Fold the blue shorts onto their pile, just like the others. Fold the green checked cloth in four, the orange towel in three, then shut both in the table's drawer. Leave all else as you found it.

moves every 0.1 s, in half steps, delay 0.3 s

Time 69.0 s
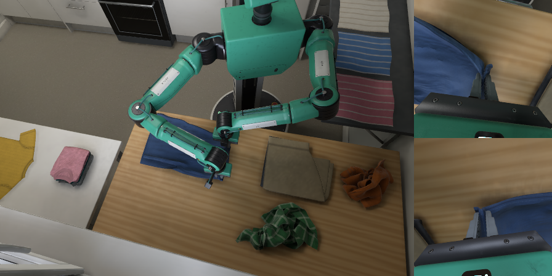C564 R487787339500600501403500523013e411730392 L496787377500600500597500477008e587711383

R503498500
hold
hold
hold
R501494502 L502494503
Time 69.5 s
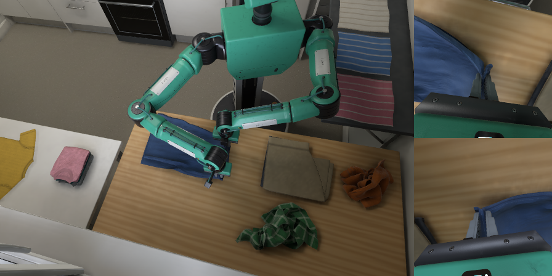C564 R487785339500600501403500523013e411730392 L496785377500600500597500477008e587709383

R501488502e502488499 L502488503e500494500
R501478502e502476499 L502480503e500484500
R501470502e502470499 L502470503e499474498
R501462502e502466499 L502462503e497468500
R501454502e502460499 L501454502e500460500
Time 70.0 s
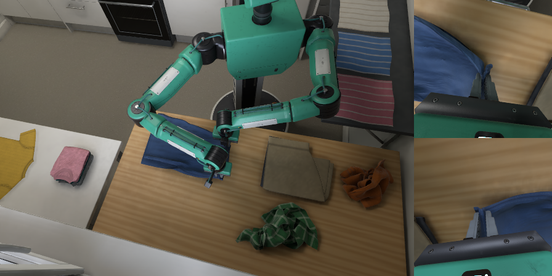C564 R487784339500600501403500523013e411729392 L496784377500600500597500477008e587708383

R501448502e502456499 L501448502e500456500
R503440500e502450499 L502440503e500450500
R502442503e502450499 L502444503e500452500
R502446503e502452499 L502448503e500454500
